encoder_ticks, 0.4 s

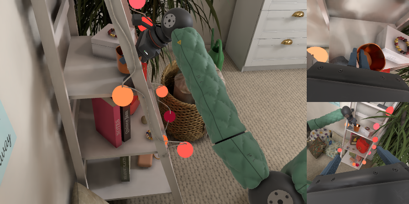R joints 40 35 -22 141 -114 73 -15, 585 -57 1007, 46 81 -37, 85 -29 44, 110. L joints 32 46 -14 108 22 -86 -133, 852 521 829, 69 30 -66, 46 -88 8, 8. Torso joints 479. Camera 357 1058 1261, 44 -63 -64, -80 -60 4
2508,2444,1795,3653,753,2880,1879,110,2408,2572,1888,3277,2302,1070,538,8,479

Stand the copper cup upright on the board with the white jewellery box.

2508,2444,1795,3653,753,2880,1878,110,2403,2572,1889,3271,2301,1080,539,0,479
